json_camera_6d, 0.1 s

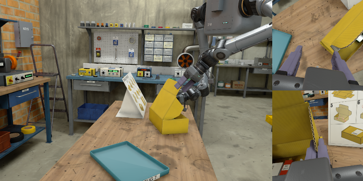R 183 69 1447, -96 19 -18, -22 -20 95, 6. L 236 -14 1153, -63 70 32, 62 21 76, 70. Base. Camera 482, 3 -98 -20
{"right": {"position": [0.183, 0.069, 1.447], "rotation": [-0.145, -0.961, -0.237, -0.221, -0.202, 0.954], "gripper": 0.006}, "left": {"position": [0.236, -0.014, 1.153], "rotation": [-0.462, -0.679, 0.570, 0.621, 0.211, 0.755], "gripper": 0.070}, "base": [0.000, 0.000, 0.000]}

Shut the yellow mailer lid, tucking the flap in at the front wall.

{"right": {"position": [0.182, 0.069, 1.447], "rotation": [-0.144, -0.961, -0.237, -0.219, -0.203, 0.954], "gripper": 0.000}, "left": {"position": [0.221, -0.039, 1.135], "rotation": [-0.335, -0.554, 0.762, 0.808, 0.248, 0.535], "gripper": 0.076}, "base": [0.000, 0.000, 0.000]}
